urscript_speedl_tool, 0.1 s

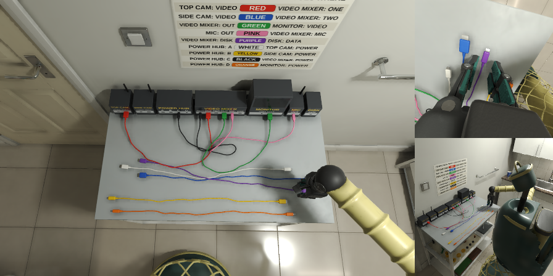R 376 1073 166, 0 100 1, -9 1 -100, 31. Base. Camera 1119, 0 94 33, 100 0 0

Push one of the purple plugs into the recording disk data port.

speedl(in_tool([-0.034, -0.007, 0.078, -0.01, -0.01, 0.09]), a=5)
rq_move(205)
set_base([0.000, 0.000, 0.00])
